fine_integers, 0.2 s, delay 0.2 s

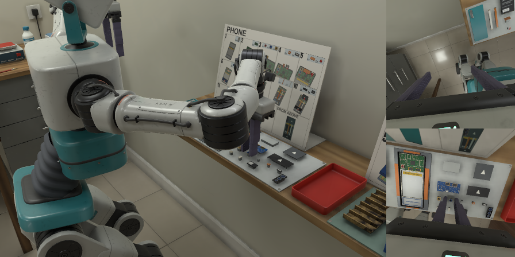R 436 -284 24, 0 0 -100, 17 -99 0, 22. L 235 281 218, 0 0 -100, 0 -100 0, 128. Base. Camera -87 -1009 569, 38 79 -47, 89 -45 -4
43592,-28428,2351,-31292,-2631,6,2236,23464,28108,21782,31415,-6,6,12800,0,0,0

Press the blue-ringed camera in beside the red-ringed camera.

43596,-28431,2073,-31293,-2621,-14,836,23460,28110,21777,31414,-6,5,12800,-16,1,0
